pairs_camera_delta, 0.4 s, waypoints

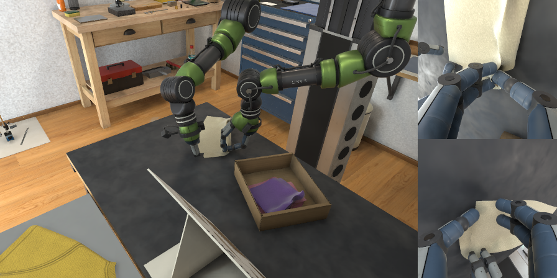R -45 24 993, 11 46 88, -24 -85 47, 21, tips 0 -19 146, 12 19 147, -12 19 147. L 53 23 995, -56 66 51, 83 49 27, 0, tips 0 15 143, 12 4 144, -12 5 144. Base. Camera 617, 1 -82 -58

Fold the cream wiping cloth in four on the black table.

R: position x=-1 y=-2 z=-1 rotation rx=+0.2 ry=-0.2 rz=+0.2 grip=+5 thumb thumb_x=+0 thumb_y=-5 thumb_z=+1 index index_x=+0 index_y=+0 index_z=+0 middle middle_x=+0 middle_y=+0 middle_z=+0 | L: position x=+0 y=-3 z=-2 thumb thumb_x=+0 thumb_y=-13 thumb_z=-6 index index_x=+0 index_y=+9 index_z=-5 middle middle_x=+0 middle_y=+9 middle_z=-5 | base forward=+0 left=+0 turn_left=+0.0
